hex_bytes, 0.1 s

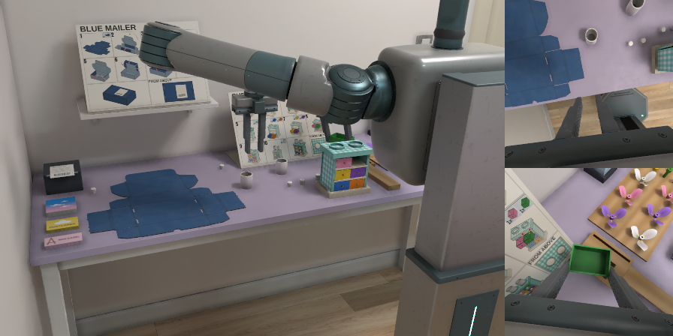R 345 665 1832, 26 91 33, 78 0 -63, 82. L 12 545 1423, 0 100 0, 95 0 32, 30. Base. Camera 762, 1 39 92, 100 -1 0

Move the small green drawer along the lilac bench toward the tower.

6FC7EB8017607F6941615800800800800800800C3F800800800
